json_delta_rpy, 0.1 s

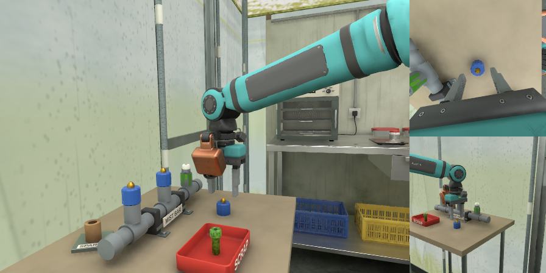R 489 -138 64, 0 0 -100, -100 -2 0, 56. Camera 192 473 277, 49 -86 -10, -87 -49 -3

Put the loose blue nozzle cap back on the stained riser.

{"arm": {"position": {"x": -0.1, "y": -0.2, "z": -1.5}}}
